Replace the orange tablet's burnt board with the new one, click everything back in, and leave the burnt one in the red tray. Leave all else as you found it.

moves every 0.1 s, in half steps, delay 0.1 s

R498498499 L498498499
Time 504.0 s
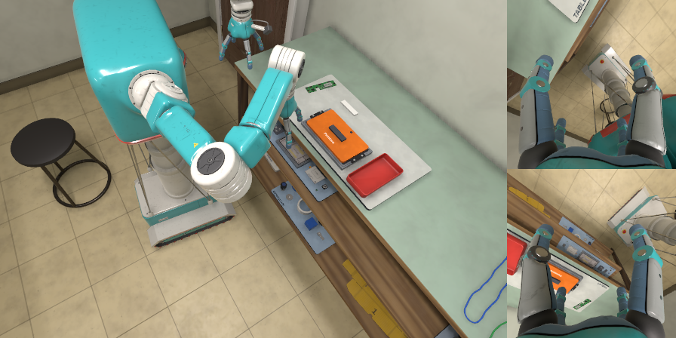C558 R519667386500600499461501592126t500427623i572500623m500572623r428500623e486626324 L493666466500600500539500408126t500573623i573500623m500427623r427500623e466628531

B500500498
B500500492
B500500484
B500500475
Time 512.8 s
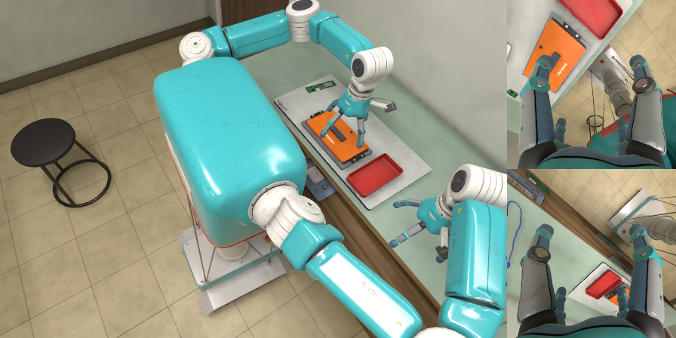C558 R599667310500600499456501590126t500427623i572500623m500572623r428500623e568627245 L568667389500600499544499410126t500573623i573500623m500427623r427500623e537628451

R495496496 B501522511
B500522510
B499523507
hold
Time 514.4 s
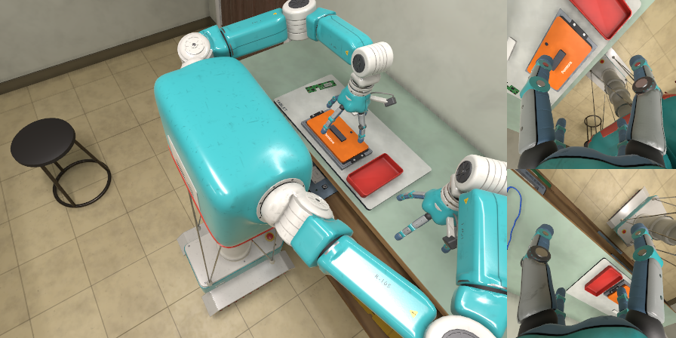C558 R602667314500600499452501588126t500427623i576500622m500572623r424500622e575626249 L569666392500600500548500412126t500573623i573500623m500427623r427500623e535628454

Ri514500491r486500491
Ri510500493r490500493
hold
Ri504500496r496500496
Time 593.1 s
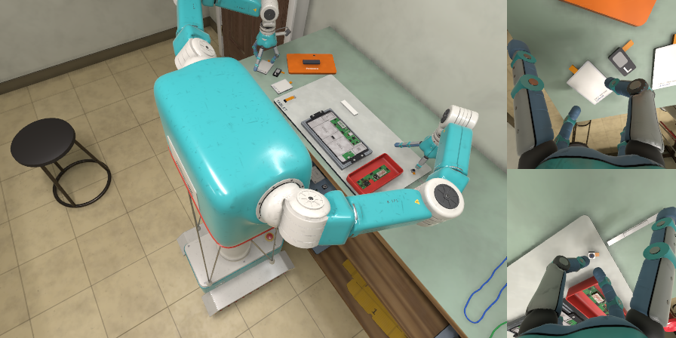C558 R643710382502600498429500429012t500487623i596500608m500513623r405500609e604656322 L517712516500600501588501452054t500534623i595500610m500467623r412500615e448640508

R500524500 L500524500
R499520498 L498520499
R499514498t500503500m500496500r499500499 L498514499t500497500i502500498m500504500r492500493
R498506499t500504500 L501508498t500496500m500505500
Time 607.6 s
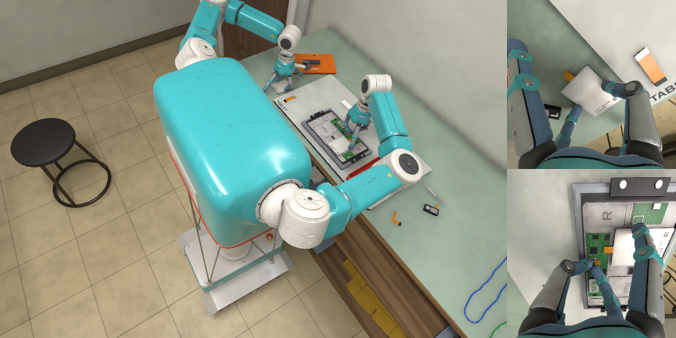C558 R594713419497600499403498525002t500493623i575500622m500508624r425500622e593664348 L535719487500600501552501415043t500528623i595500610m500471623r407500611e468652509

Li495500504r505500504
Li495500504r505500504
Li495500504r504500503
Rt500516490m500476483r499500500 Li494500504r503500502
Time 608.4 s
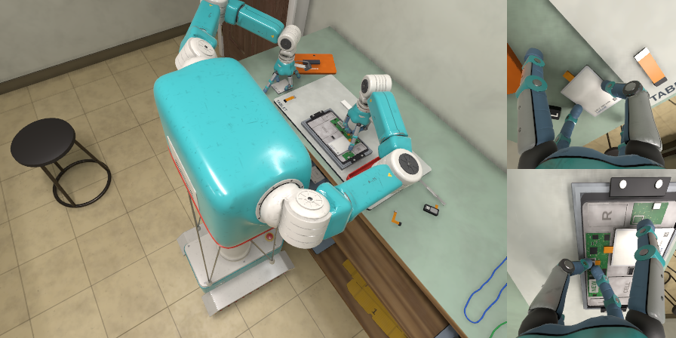C558 R594713419497600499403498525003t500492623i584500618m500508623r416500618e593664348 L535719487500600501552501415043t500527623i583500618m500471623r415500617e468652509

R501498498t500494501m500506501r490500492 L500474500i496500502r503500502
R498496499t500494502i506500495 L501448496i496500502r503500502
R498492499t500498501i506500495 L513436475
R498490499t500501500i503500497m500501500r497500497 L527442449i497500501r501500500
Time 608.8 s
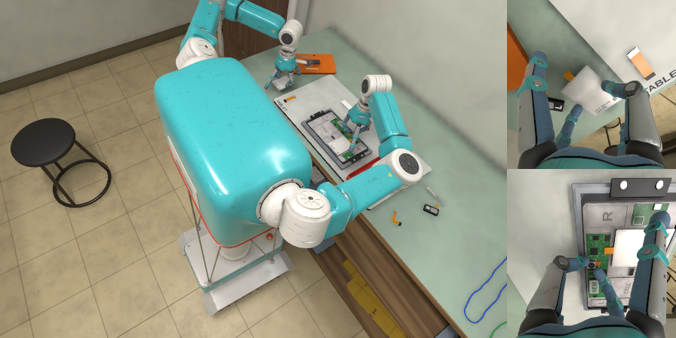C558 R594713419497600498403498525015t500486623i593500612m500514623r407500611e593664348 L535713486500600501552501415043t500527623i579500620m500471623r418500619e467650509

R500488500t500501500i503500497m500499500 L541466426
R501484498500498500500t500497500m500503500 L549488414i498500501
R505476489500494500500i501500499 L551498406r502500501e590516475
R515470475500488500500 L551498406r504500502
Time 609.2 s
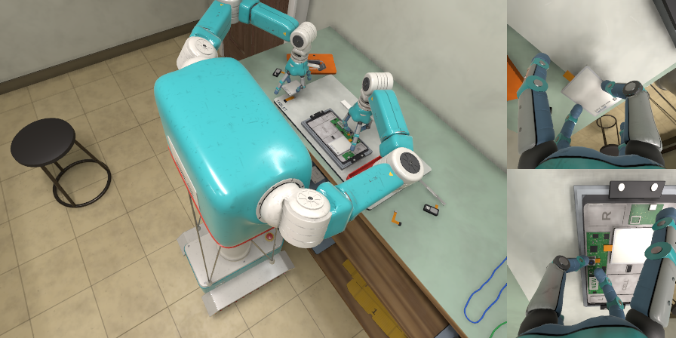C558 R594711419497600498403498524017t500485623i596500608m500515623r407500611e593663348 L545707469500600501552501415043t500527623i576500621m500471623r419500619e481650507

R531478455502478499500 L551498406
R544492440502470499500 L551498406
R548498430500466500500 L551498406
R549498429500464500500 L551498406
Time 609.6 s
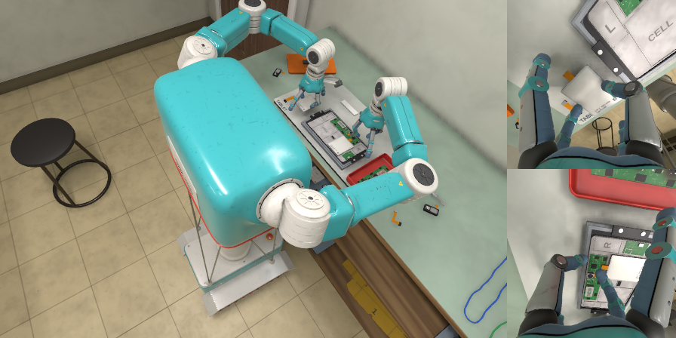C558 R602707408498600499400498506021t500483623i596500608m500517623r407500611e598661339 L557707449499600501552501415043t500527623i576500622m500471623r423500621e501654498

R550498431500464500500 L550498408r502500501
R550498431500464500500 L549498412
R550496431500464500500 L538498430
R548496430500464500500 L525498449
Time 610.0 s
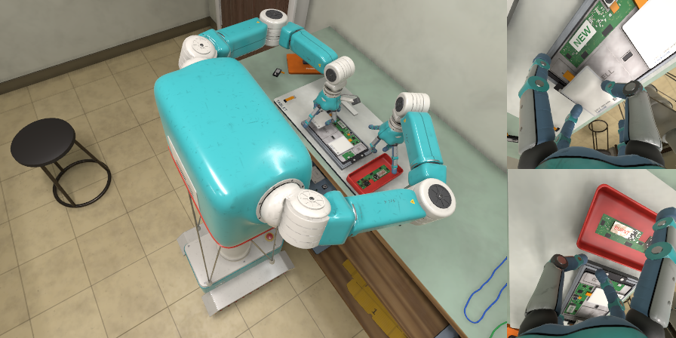C558 R613707393498600499402498478021t500483623i596500608m500517623r407500611e603660325 L568707429499600501552501415043t500527623i576500622m500471623r424500622e518655484

R548498430500464500500 L511498474
R550498431500464500500
R550498431500464500500 L500496500
R550498431501464498500
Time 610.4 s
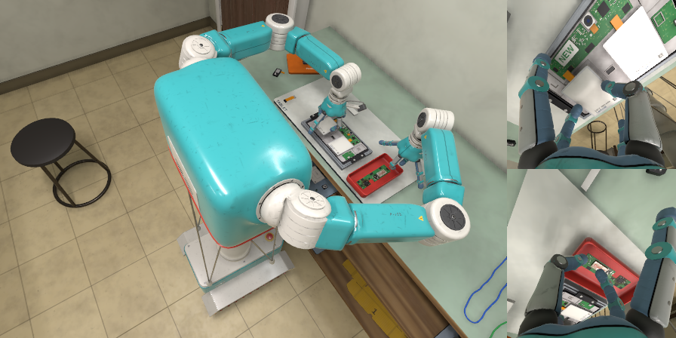C558 R625707378498600498412497453021t500483623i596500608m500517623r407500611e605658311 L570708425500600501552501415043t500527623i576500622m500471623r424500622e523656478

R550496431501464498500
R550496431500464500500
R550498431500464500500
R550498431500464500500
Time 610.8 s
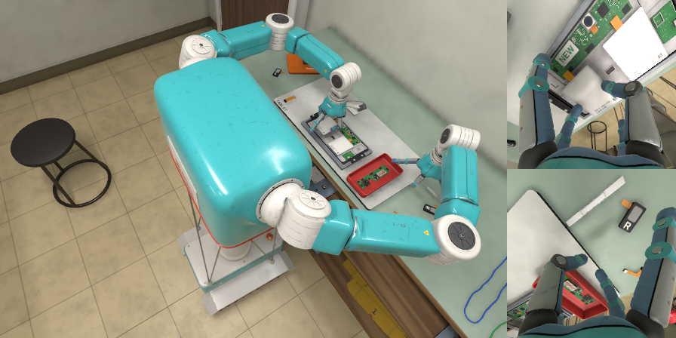C558 R636707363498600498428497431021t500483623i596500608m500517623r407500611e605656300 L571707425500600501552501415043t500527623i576500622m500471623r424500622e523656478

R548498430500464500500
R545500434500466500500
R534510451501476498500
R520518472501486498500
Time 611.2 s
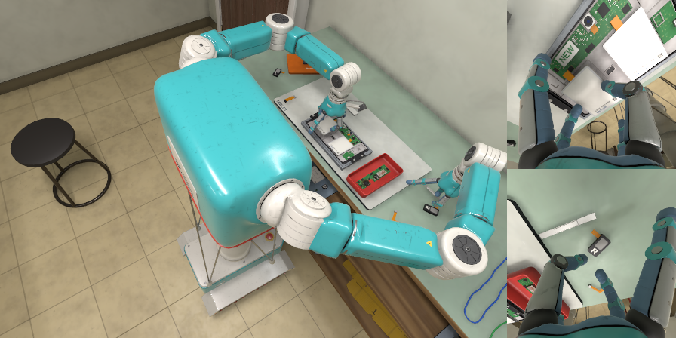C558 R646708348499600498448497415021t500483623i596500608m500517623r407500611e604654292 L571707425500600501552501415043t500527623i576500622m500471623r424500622e523656478

R508514488500494500500
R499504498500498500500
hold
R498496499
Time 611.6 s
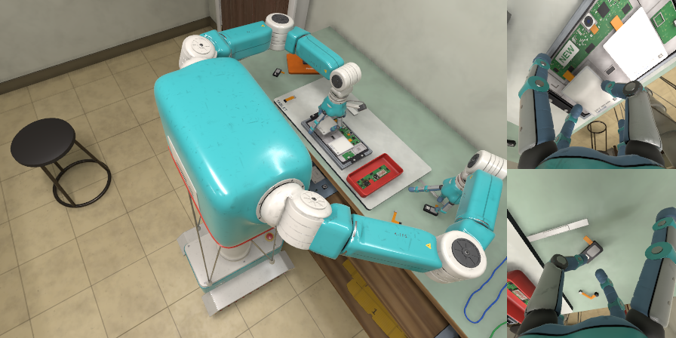C558 R648711346499600498452498413021t500483623i596500608m500517623r407500611e603655291 L571707425500600501552501415043t500527623i576500622m500471623r424500622e523656478

hold
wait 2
R498506499 L498512499
R498518499 L498524499
R498522499 L498522499
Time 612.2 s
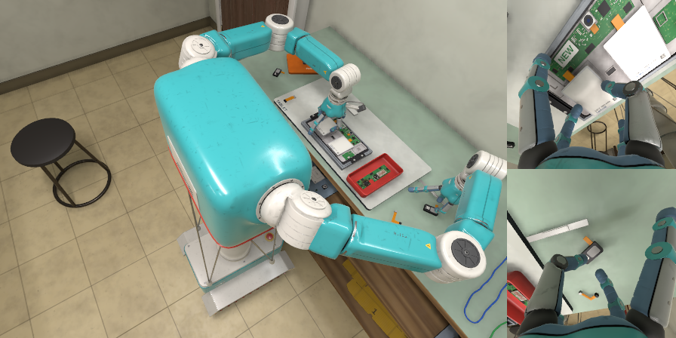C558 R648712346499600498451498413021t500483623i596500608m500517623r407500611e603656291 L571710425500600501552501415043t500527623i576500622m500471623r424500622e523656478

R498520499 L498514499
R498518499 L499512498
R498516499 L499512498
R501514498 L498518499
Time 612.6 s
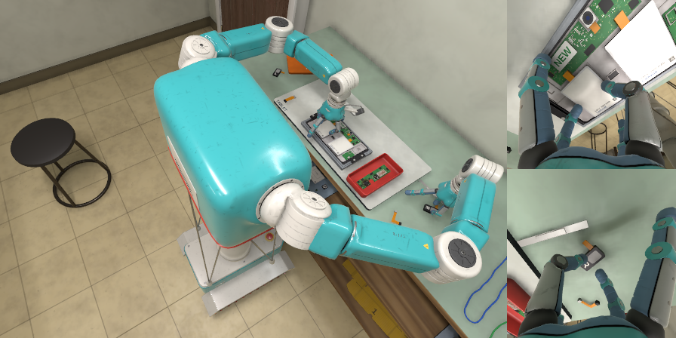C558 R648717346499600498451498413021t500483623i596500608m500517623r407500611e603658291 L571712425500600501552501415043t500527623i576500622m500471623r424500622e523658478

R500510500t500505500m500495500r497500497 L498522499
R500506500t500506500m500494500 L498522499
Rt500506500m500494500
R502502501t500506500m500494500
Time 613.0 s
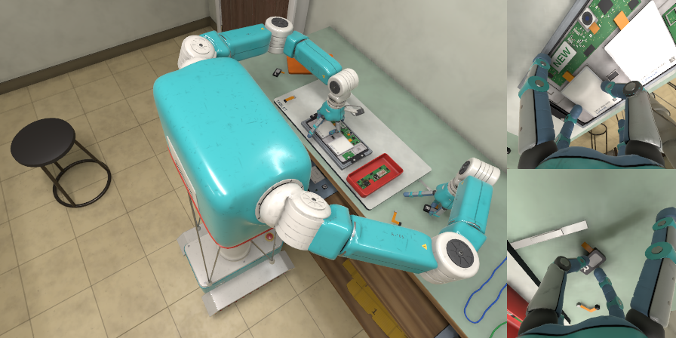C558 R648719346499600498451498413012t500488623i596500608m500513624r407500612e603659292 L571713425500600501552501415043t500527622i576500622m500470623r424500622e523658478

Rt500506500m500494500
Rt500504497m500493496
R500504500500500500500t500510493i496500503m500484490r499500499
Rt500515489i495500504m500477484r501500501
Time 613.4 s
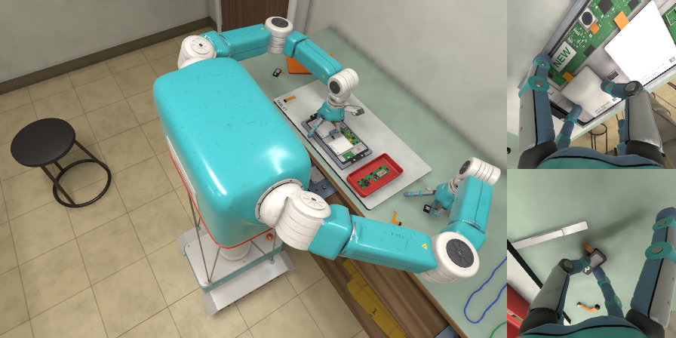C558 R648719346499600498451498413010t500489624i596500609m500512625r407500612e603659292 L571713425500600501552501415043t500527622i576500622m500470623r424500622e523659478

Rt500517489i495500504m500475483r504500503
Ri495500504r504500503
Ri495500504r504500503
R502498501i494500504r505500503 L498520501t500485494m500526490
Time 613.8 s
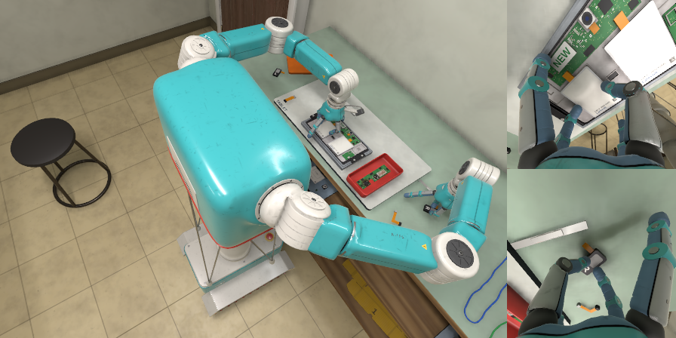C558 R648719346499600498451498413010t500489624i590500613m500512624r412500615e603659292 L571713425500600501552501415043t500527622i576500622m500470623r424500622e523659478

R502476501i494500504 L498512501t500490496i505500497m500520493r495500497
R499452502500498500500i494500504r503500502 L498504501t500499499i512500493m500507498r488500493
R488436513500492500500i494500503r504500502 L498502501t500506501i515500491m500497500r482500489
R474438526500486500500i494500503 L498500499t500507501i514500490m500495500r485500489
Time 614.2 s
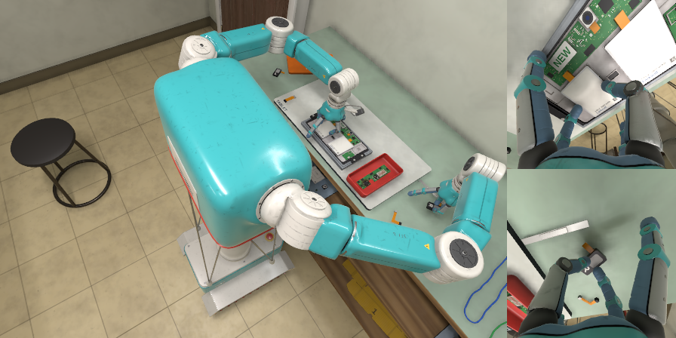C558 R648713346499600498453498412010t500489624i583500618m500512624r416500618e603657291 L571713425500600501552501415044t500528622i583500618m500471623r417500618e523658478

R459460543500478500500i494500503 L498498499t500508501i511500492m500494500r490500492
R447486556500470500500i495500502r503500502 Lt500508501
R441498562500466500500r504500502 L499496498t500506501m500499500
R439498564500464500500 L498492499t500500501
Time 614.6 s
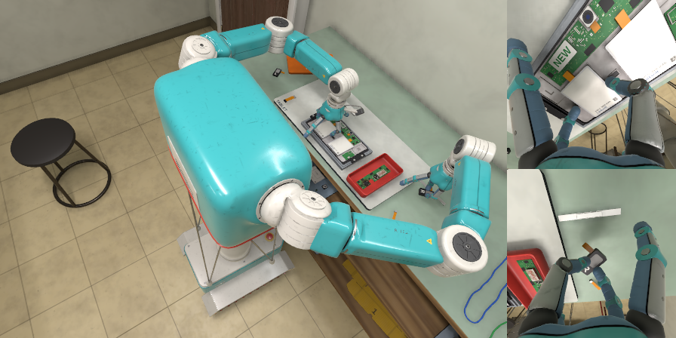C558 R639706357500600498470498405010t500489624i576500621m500512624r420500620e604654294 L571713425500600501552501415057t500536623i596500608m500465623r404500609e522658478

R439498564500464500500r501500500 L498486499t500498500
R441500564500466500500r501500500 L498482501500502500500t500496500m500503501
R441500562500466500500 L492474512500506500500t500494500m500504501
R441498562500466500500 L483468531500512500500t500494499m500505500
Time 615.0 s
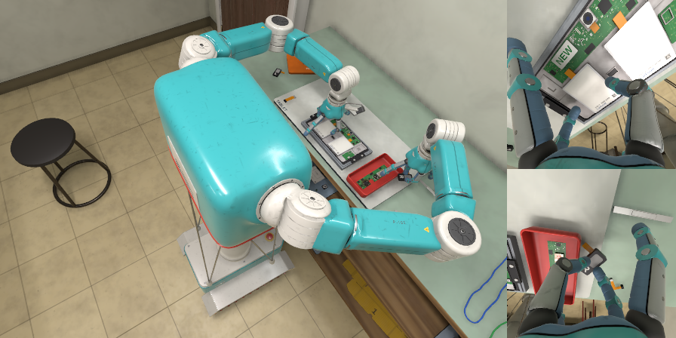C558 R626707371500600498496498400010t500489624i575500622m500512624r423500621e605655302 L570710425500600501551501414053t500534623i597500608m500467623r404500608e523657478

R441498564500466500500 L468478562500522500500t500494500m500505500
R439498564500466500500 L457492586500530500500t500495499i499500501m500507498r501500501
R441498564500466500500 L452498597500534500500t500498500m500503500r499500500
R441498562500466500500 L452496599500536500500
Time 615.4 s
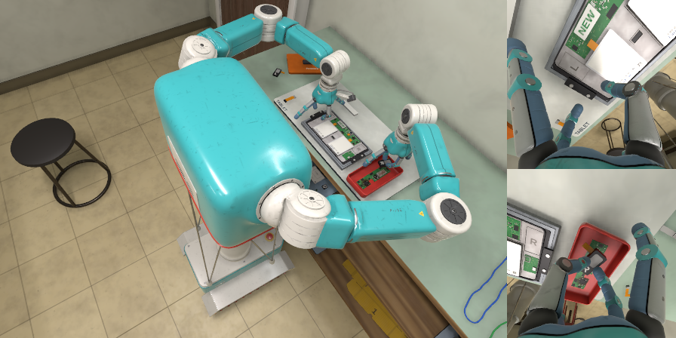C558 R613707385501600498522497403010t500489624i575500622m500512624r424500621e605656313 L563707440500600501535501406040t500527623i596500609m500473623r404500609e514654488

R442498561500466500500 L452498599499536502500
R444498559500468500500e487508563 L450498598499536502500
R456498548500474500500 L450498598500536500500i500500499
R468498533500482500500 L452498597500536500500
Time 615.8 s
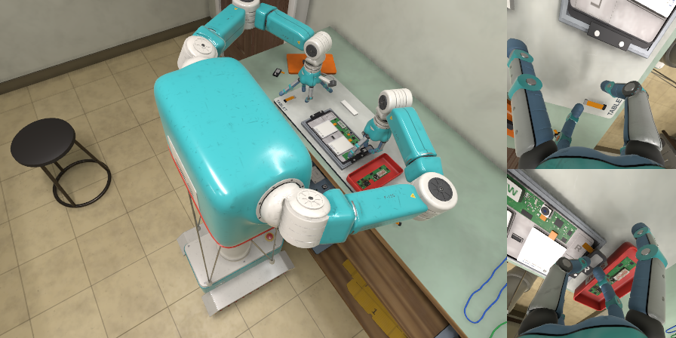C558 R601707399501600497546497411010t500489624i575500622m500512624r424500621e603657327 L553707462500600501508501400040t500527623i596500609m500473623r405500609e495651501

R483498516500490500500 L452498597500536500500i501500499
L452498597500538500500i502500498
L452498597500538500500i502500498
L452498599500536500500i503500497
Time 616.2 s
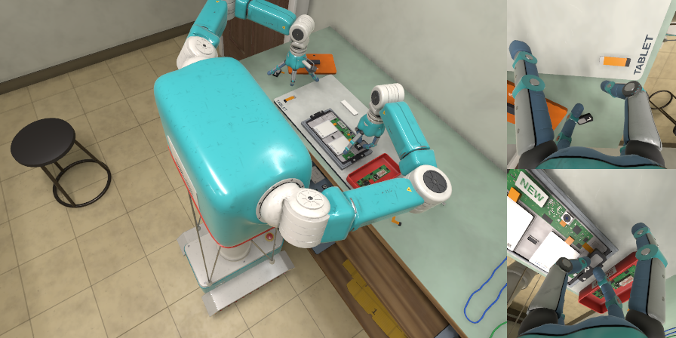C558 R598707402501600497552497414010t500489624i575500622m500512624r424500621e602657331 L542707484500600501480501402040t500527623i594500611m500473623r405500609e476648508

L452498597500536500500i502500498
L456500592500534500500
L467510566502524501500
L482520536502514501500i502500498
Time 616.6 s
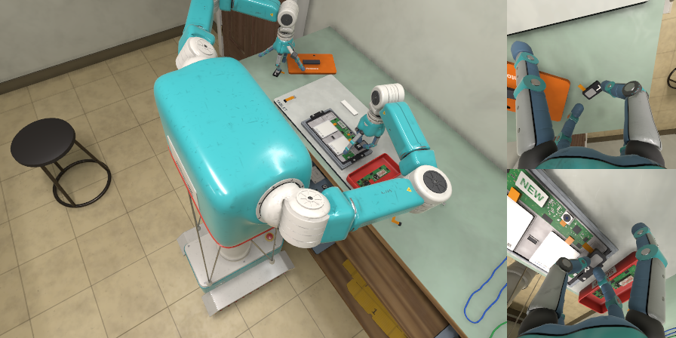C558 R598707402501600497551497414010t500489624i575500622m500512624r424500621e602657331 L532707504500600501457501410040t500527623i593500612m500473623r405500609e462644509

L492516514500508500500
Li502500498
L498498499i504500496
hold
hold
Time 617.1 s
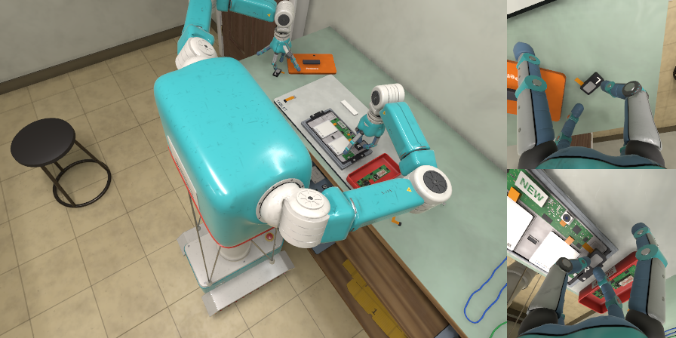C558 R598707402501600497551497414010t500489624i575500622m500512624r424500621e602657331 L531710507500600501452501412040t500527623i592500612m500473623r405500609e459644509

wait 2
R498510499 L499508498
R498524501 L499518498
R498524501 L498522499
R498516501 L498520499
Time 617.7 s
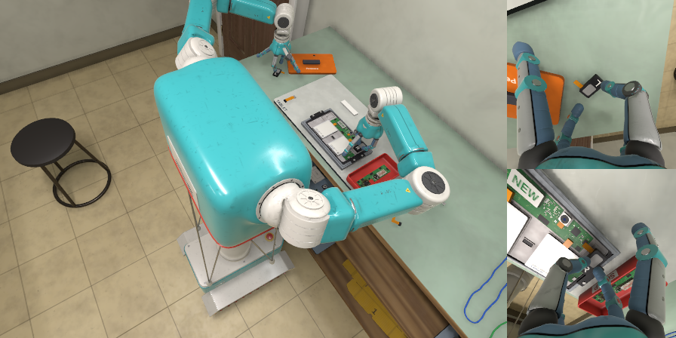C558 R598711402501600497551497414010t500489624i575500622m500512624r424500621e601659331 L531713507500600501452501412040t500527623i592500612m500473623r405500609e459645509

R498512499 L498516499
R499510498 L498514499
R499516498 L500514500500498500500
R499522498 L500512500t500496500m500504500r499500499
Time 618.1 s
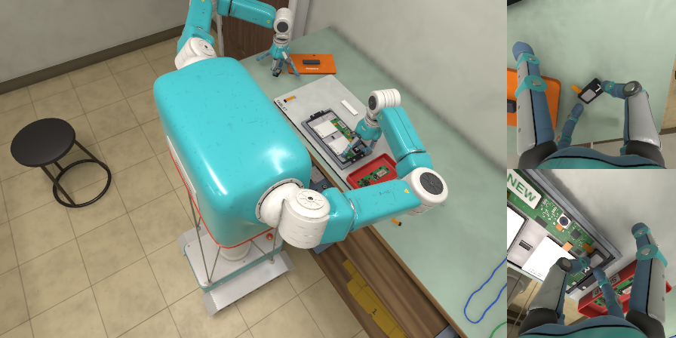C558 R598712402502600498551497414010t500489623i575500622m500513624r424500621e601660331 L530717507500600501452501412040t500527623i592500612m500473623r405500609e460647509

L500506500t500495500m500505500
L502502501t500495500m500505500
L502502501t500495500m500505500
Lt500497499m500505498
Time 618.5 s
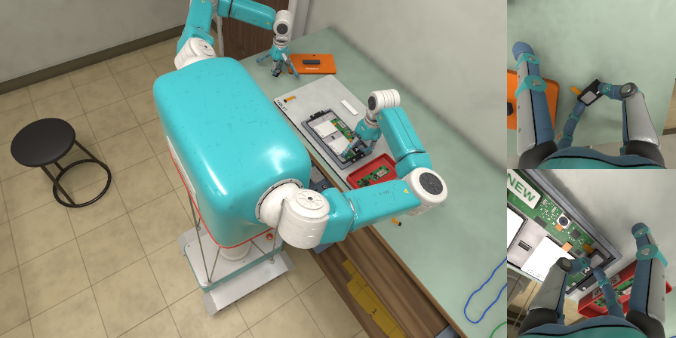C558 R598713402502600498551497414011t500489623i575500622m500513624r424500621e601660331 L531719507501600501453501412031t500522623i592500612m500478623r405500610e460648509

Lt500492496i502500498m500513494r501500500
Lt500486493i499500501m500521489r503500503
Lt500484492i497500502m500523488r505500504
Li496500503r505500504
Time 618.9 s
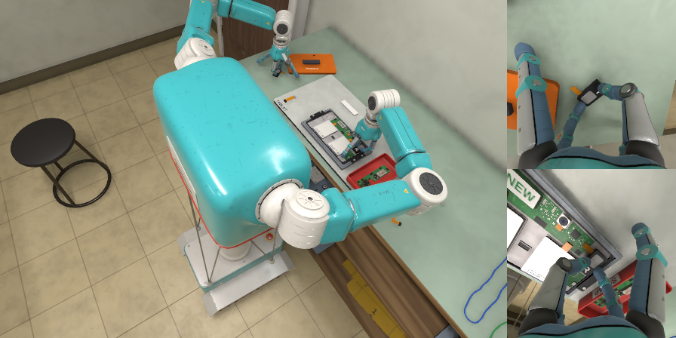C558 R598713402502600498551497414011t500489623i575500622m500513624r424500621e601660332 L531719507501600501453501412030t500522623i591500613m500478623r408500613e460648509

Li496500503r505500504
Li494500504r504500503
Rt500516490i501500500m500475484r501500500 L500498500i496500503r503500502
R499512498t500511493i505500498m500481489r495500498 L500476500
